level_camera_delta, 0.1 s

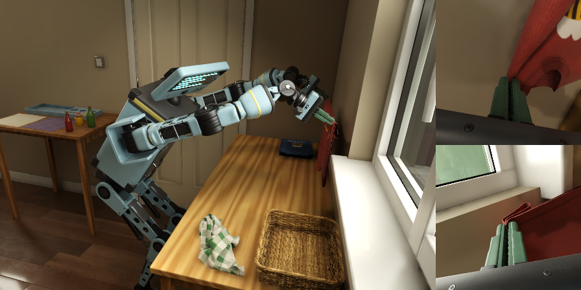R 439 340 1148, 85 48 -22, -47 88 11, 4. L 556 339 1565, 85 47 -23, -45 88 13, 4. Base. Camera 1508, 1 37 93, 100 -3 0

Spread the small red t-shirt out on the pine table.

R488505502501500502496 L488506503501500502496
